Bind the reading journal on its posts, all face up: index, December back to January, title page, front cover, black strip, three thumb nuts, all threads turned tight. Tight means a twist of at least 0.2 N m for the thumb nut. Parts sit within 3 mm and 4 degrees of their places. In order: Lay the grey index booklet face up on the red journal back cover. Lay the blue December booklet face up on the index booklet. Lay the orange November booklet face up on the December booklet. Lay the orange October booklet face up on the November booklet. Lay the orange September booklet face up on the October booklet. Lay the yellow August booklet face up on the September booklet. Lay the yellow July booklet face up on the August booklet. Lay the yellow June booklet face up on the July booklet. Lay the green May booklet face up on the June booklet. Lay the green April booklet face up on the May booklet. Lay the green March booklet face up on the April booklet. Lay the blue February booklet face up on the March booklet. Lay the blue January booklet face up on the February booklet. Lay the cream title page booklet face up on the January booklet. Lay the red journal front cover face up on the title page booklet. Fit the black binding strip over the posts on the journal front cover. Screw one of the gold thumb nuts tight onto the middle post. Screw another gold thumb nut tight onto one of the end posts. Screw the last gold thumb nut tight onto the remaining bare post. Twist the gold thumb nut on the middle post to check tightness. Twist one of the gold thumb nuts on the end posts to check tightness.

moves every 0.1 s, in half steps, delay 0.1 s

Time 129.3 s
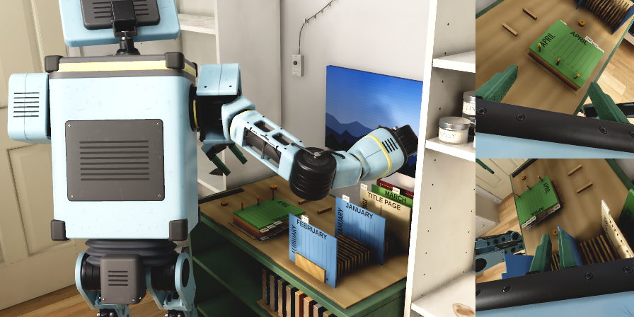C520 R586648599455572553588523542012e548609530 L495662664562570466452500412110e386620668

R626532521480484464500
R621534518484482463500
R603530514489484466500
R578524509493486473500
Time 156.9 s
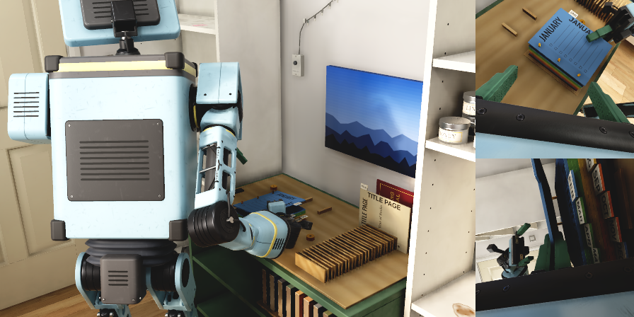C520 R521682627484510598506599491003e482642523 L495662664562570466452500412110e386620668

R500506500497500499500
R500510500495500497500
R500508500497500497500
R500504500497500497510
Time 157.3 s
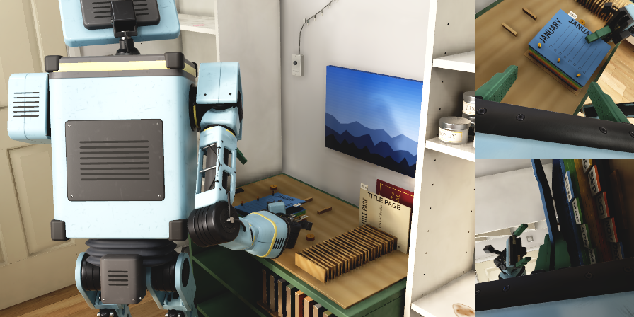C520 R521683628484512598507599489003e483641523 L495662664562570466452500412110e386620668

R500502500497500499509
hold
hold
R499500496500498500500
R493496471500492500500
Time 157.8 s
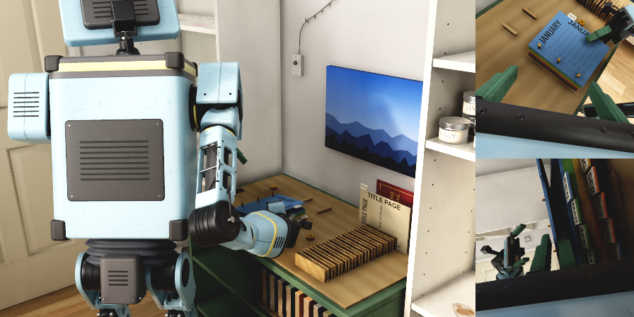C520 R521683627484514598508599488012e483641522 L495662664562570466452500412110e386620668

R484494444498486501500
R470494432497478503500
R456492434499472503500e511464474
R447476433501472497500e491456471
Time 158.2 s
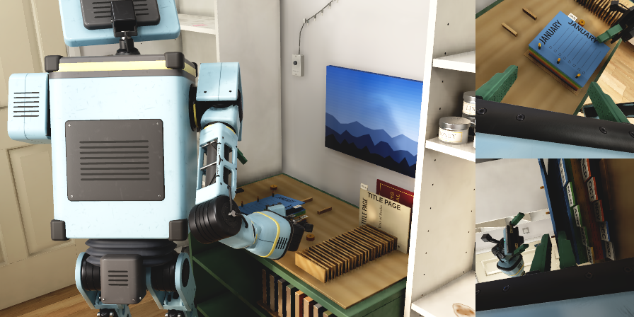C520 R515682614469515594509599488012e485633516 L495662664562570466452500412110e386620668

R444456430505476488500e473444467
R458434427509474481500e485432465
R479420427511470474500e502428466
R504412432509470470500e509430470
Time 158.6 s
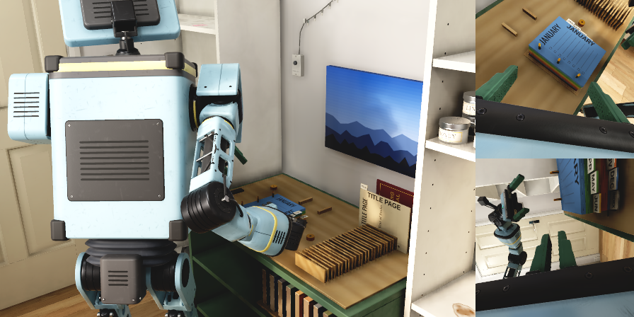C520 R506671600455515588521598494012e482619509 L495662664562570466452500412110e386620668

R525410440510472465500e497458484
R545416450511474463500e496500501
R561424460513474460500e513526508
R579440473513476460500e552526506
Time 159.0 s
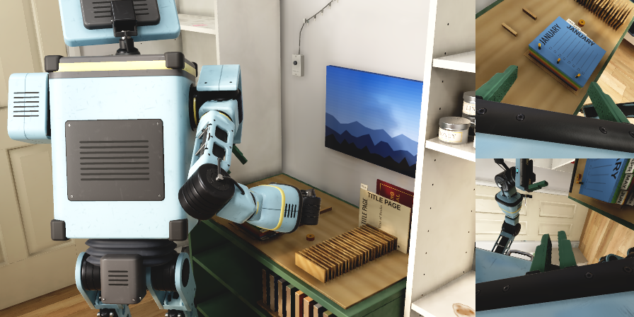C520 R515651586442525578550586510012e482615507 L495662664562570466452500412110e386620668

R598454484510478459500e587510502
R610468497506480458500e606500504
R616480507504482459500e609502512
R619492517501482458500e612502521
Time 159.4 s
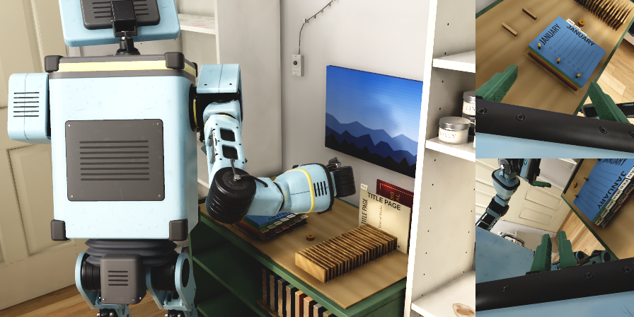C520 R537643584440540570571566523012e503616508 L495662664562570466452500412110e386620668

R618502521499482456500e610498528
R617508526494482456500e605492534
R620510527492484456500e603486541
R620516529489484457500e599482546
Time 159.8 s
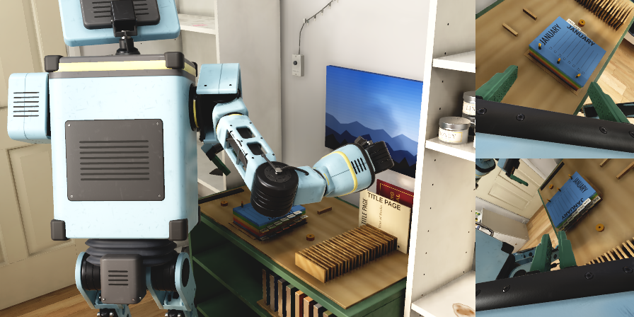C520 R560644589446558561584545532012e527614516 L495662664562570466452500412110e386620668

R620520529489484457500
R623526524487484458500
R624532520485482459500
R616536516485478459500
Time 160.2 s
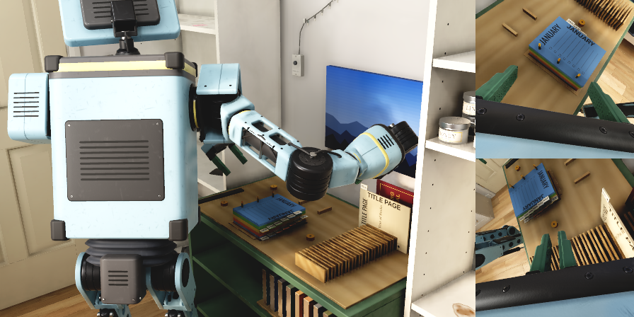C520 R586648594459577549589522540012e545609527 L495662664562570466452500412110e386620668

R608538510485476461500
R588536506490478468500
R562528503494484475500
R534518500497492484500
